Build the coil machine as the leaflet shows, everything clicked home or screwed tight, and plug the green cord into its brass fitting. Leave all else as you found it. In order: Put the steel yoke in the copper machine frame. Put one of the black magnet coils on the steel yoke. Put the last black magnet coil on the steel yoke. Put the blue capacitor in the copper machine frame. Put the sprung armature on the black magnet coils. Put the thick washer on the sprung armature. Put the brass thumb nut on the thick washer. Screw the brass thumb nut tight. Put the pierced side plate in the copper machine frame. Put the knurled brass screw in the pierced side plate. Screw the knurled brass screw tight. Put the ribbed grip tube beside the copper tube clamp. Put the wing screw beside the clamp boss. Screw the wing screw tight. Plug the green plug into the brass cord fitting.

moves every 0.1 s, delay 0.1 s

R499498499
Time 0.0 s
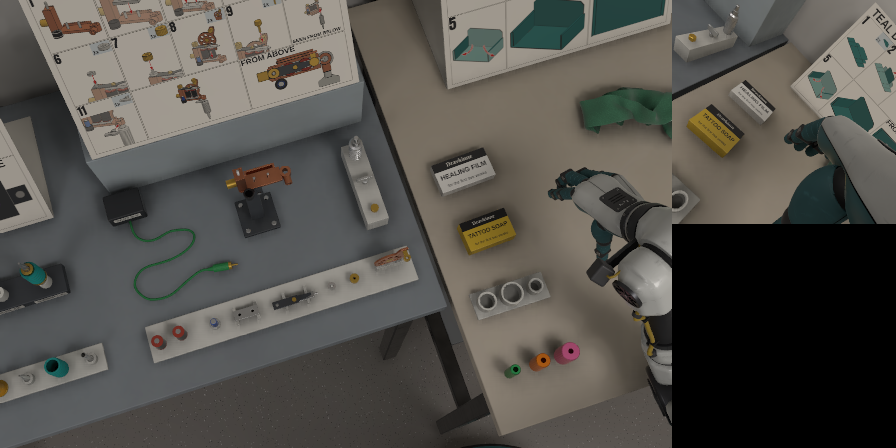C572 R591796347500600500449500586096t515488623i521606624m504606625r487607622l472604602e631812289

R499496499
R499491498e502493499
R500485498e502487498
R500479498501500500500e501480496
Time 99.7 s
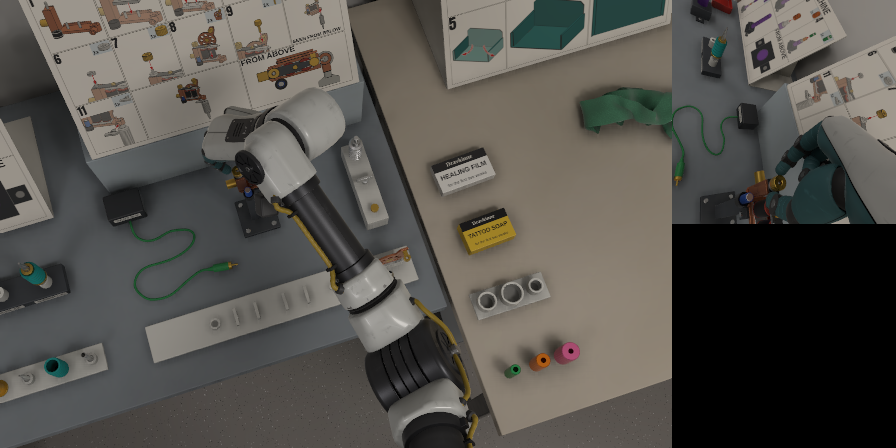C572 R467776359500600500404500528009t510531625i520563626m507545569r490541563l478541556e525745285

Rt495507499i505494499
Rt502509499i498492498
Rt508510498i495490497
Rt509506499i495493498
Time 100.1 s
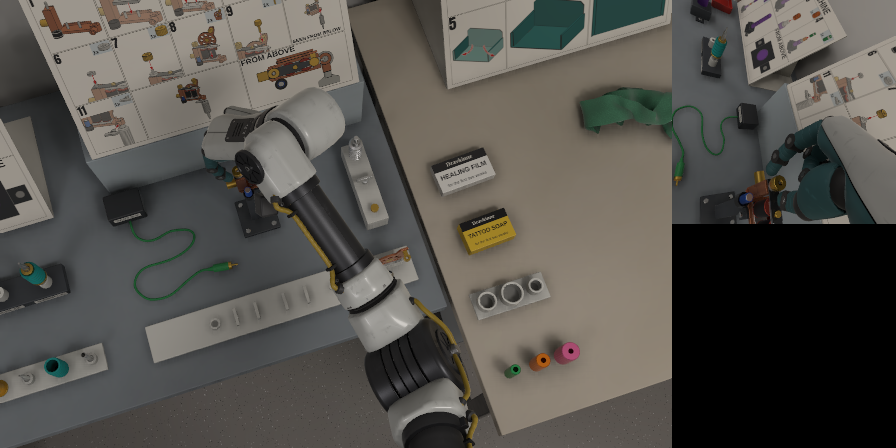C572 R467776359500600500404500528000t504539624i526555625m507545569r490541563l478541556e525745285

hold
Rt508505499
Rt508506499i497494498
Rt509506498i496494497
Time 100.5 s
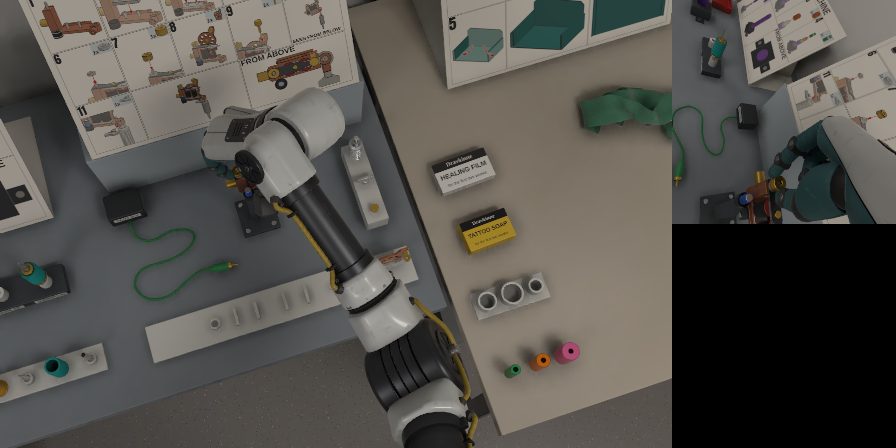C572 R466776359500600500404500528000t506538624i523556625m507545569r490541563l478541556e525745285

Rt510507498
Rt510508497i496493497
Rt509509497i497492497
Rt508510497
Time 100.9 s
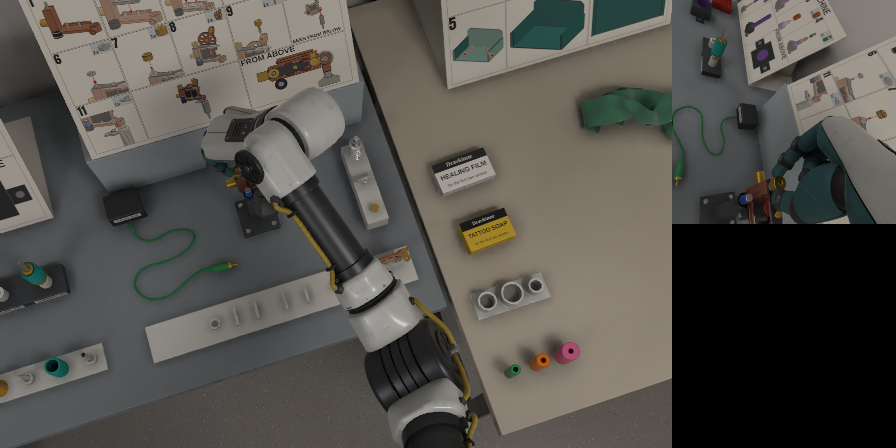C572 R467776359500600500404500528002t511535624i518559625m507545569r490541563l478541556e525745285

Rt503500500i498500500
Rt502497500i499503500
R500498498t501495500i499505500
Rt500496500i501504500
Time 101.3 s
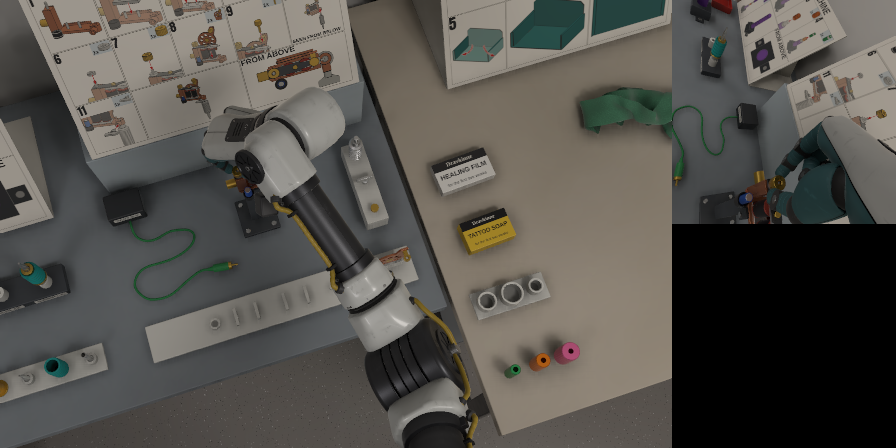C572 R467776359500600500404500528006t515533625i515561625m507545569r490541563l478541556e525745285

Rt494498500i505502500
Rt489503500i510497500
Rt488506500i511494500
Rt492507499i507493499
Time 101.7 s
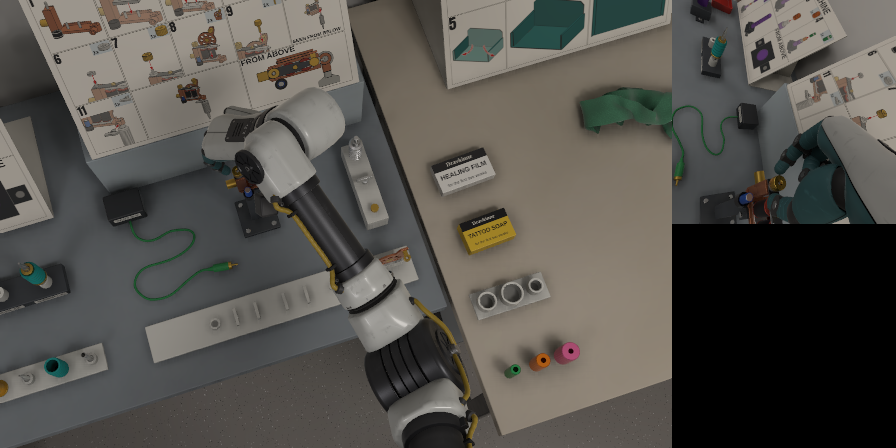C572 R467776359500600500404500528008t507531625i523562626m507545569r490541563l478541556e525745285

Rt500508499i501493499
Rt506510499i496491498
Rt509510499i495490498
Rt508505499i496494498
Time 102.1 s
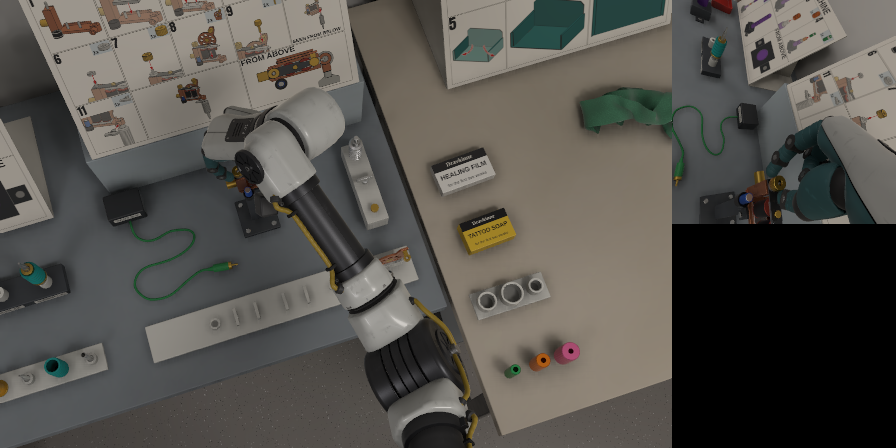C572 R467776359500600500404500528000t505539624i525555625m507545569r490541563l478541556e525745285

Rt509505499
Ri497495498
Rt509506498i496494497
Rt509507498i496494497
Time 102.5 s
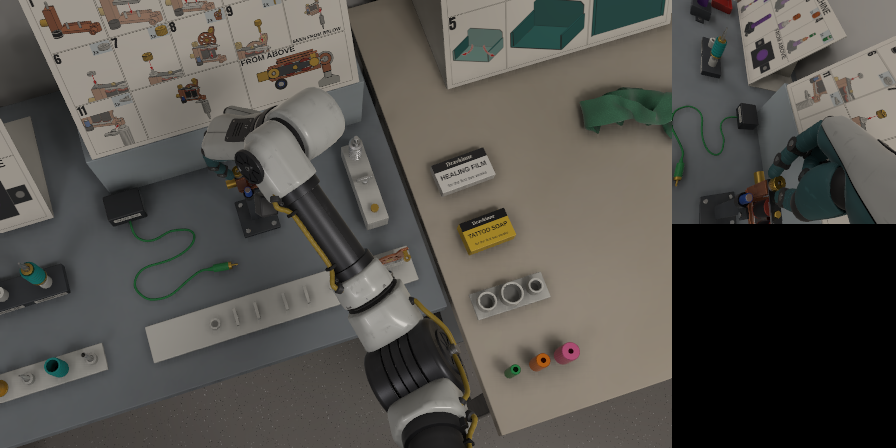C572 R467776359500600500404500528000t507537625i523556626m507545569r490541563l478541556e525745285

Rt509508497i496493497
Rt508509497i496492497
Rt508509497
hold
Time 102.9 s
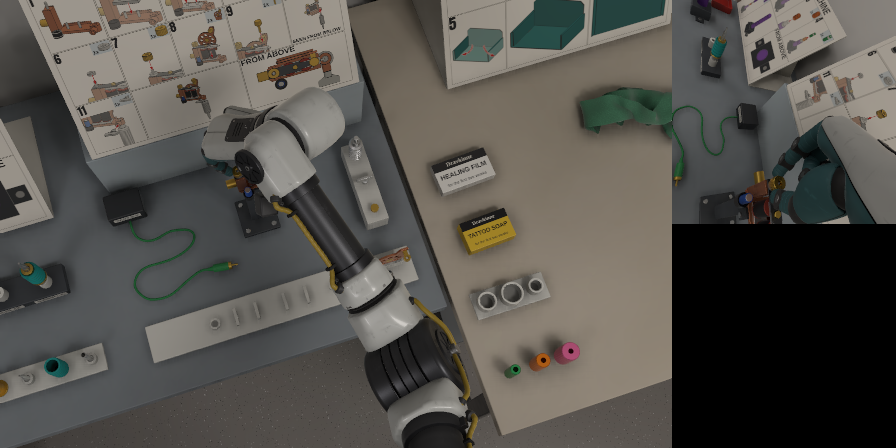C572 R467776359500600500404500528002t512535625i517559626m507545569r490541563l478541556e525745285

Rt503499500i499502500
Rt502496500i500505500
Rt501496500
Rt496497500i503503500
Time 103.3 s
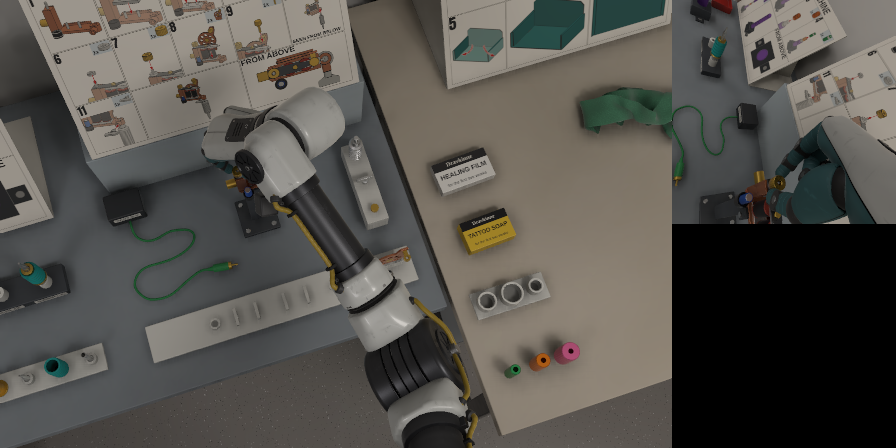C572 R467776359500600500404500528007t516532625i516562625m507545569r490541563l478541556e525745285

Rt491500500i508499500
Rt488504500i511496500
Rt489506500i509494500
Rt496508499i503493499
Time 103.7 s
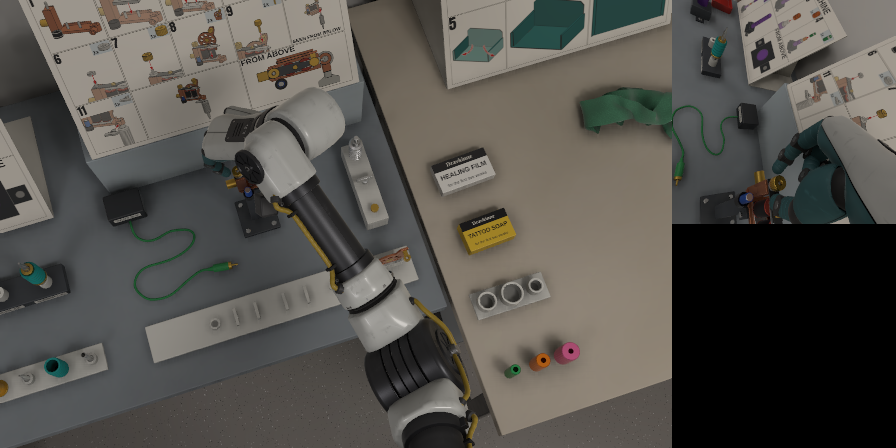C572 R467776359500600500404500528006t505532625i525561626m507545569r490541563l478541556e525745285

Rt504510499i498491498
Rt509511498i495490497
Rt509506499i496493498
Ri496495498
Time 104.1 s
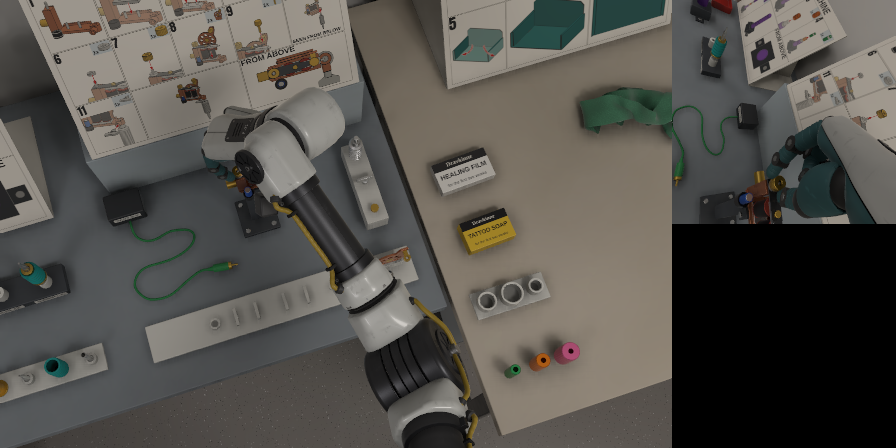C572 R467776359500600500404500528000t505540624i525555625m507545569r490541563l478541556e525745285

Rt508505499
Rt508505499i496494498
Rt509506498i496494497
Rt510507497i496493497
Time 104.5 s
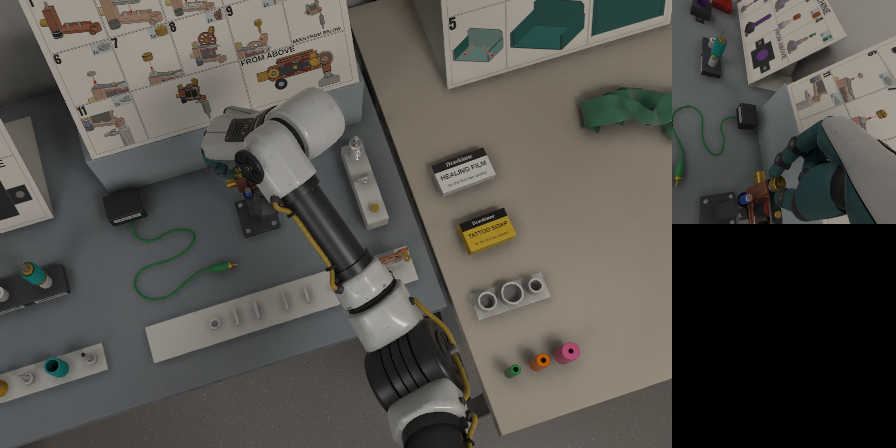C572 R466776359500600500404500528000t507537625i522557626m507545569r490541563l478541556e525745285

Ri496493497
Rt508509497
Rt507510497i499491497
Rt503500500i499501500
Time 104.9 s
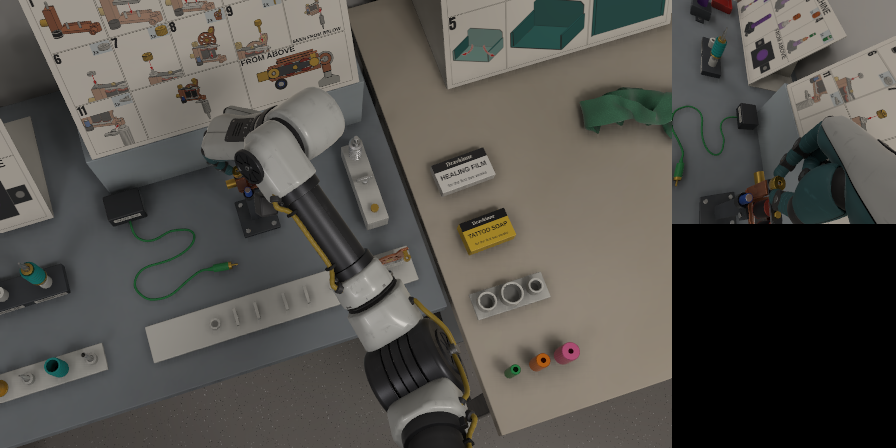C572 R466776359500600500404500528003t513534625i516559625m507545569r490541563l478541556e525745285

Rt502497500i499504500
Rt502496500i499505500
Rt499497500i501503500
Rt493499500i506501500
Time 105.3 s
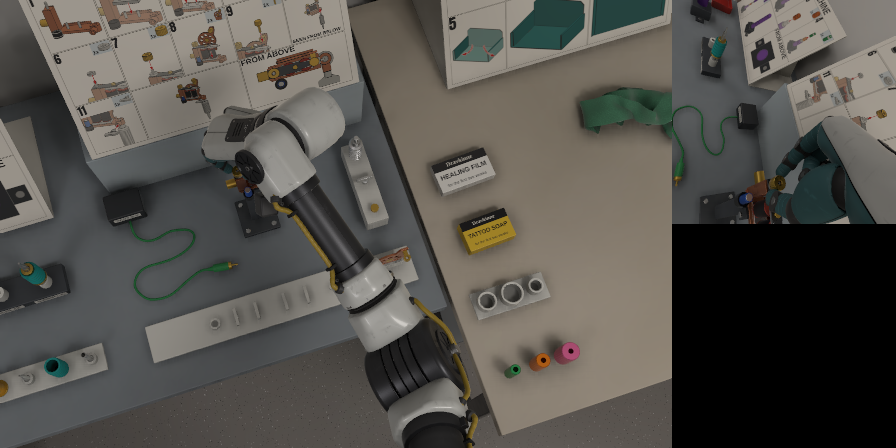C572 R467776359500600500404500528008t516531625i515563625m507545569r490541563l478541556e525745285

Rt488503500i510497500
Rt488506500i511494500
Rt493507499i506494499
Rt501508499i500492499
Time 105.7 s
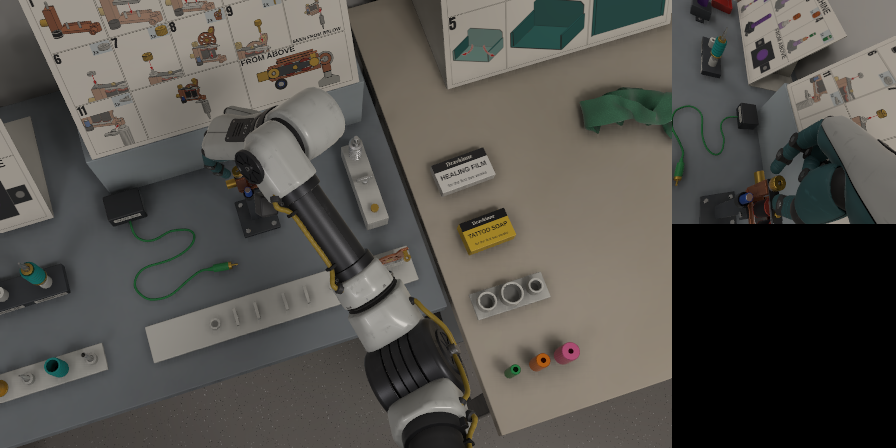C572 R467776359500600500404500528004t503534625i527560626m507545569r490541563l478541556e525745285

Rt507510499i495491498
Rt509509499i495490498
Rt508505499i496494498
Rt508505499i497495498
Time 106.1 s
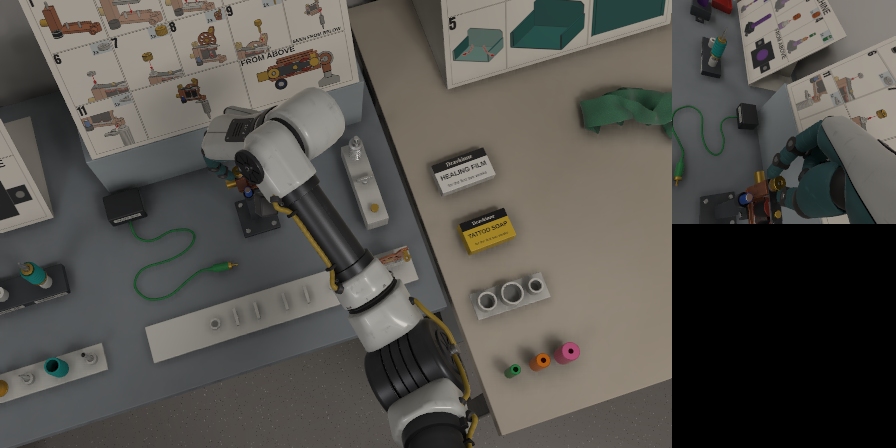C572 R467776359500600500404500528000t505539624i524555626m507545569r490541563l478541556e525745285

Rt509505499
Rt509506498i497494497
Rt509507498i496493497
Rt510507497i496493496
